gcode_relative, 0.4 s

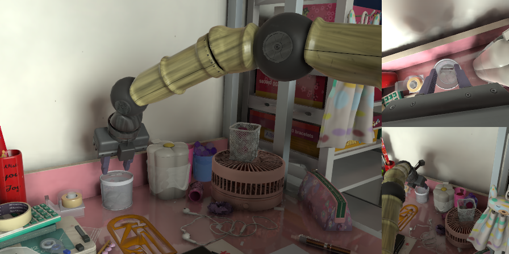R 418 706 96, 45 32 -84, 61 -79 2, 42. Camera -336 426 394, 96 13 -24, 14 -99 2

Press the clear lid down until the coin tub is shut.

G91 G1 X-0.7 Y0.2 Z-17.1 A0.5 B1.0 C2.2 S30.2
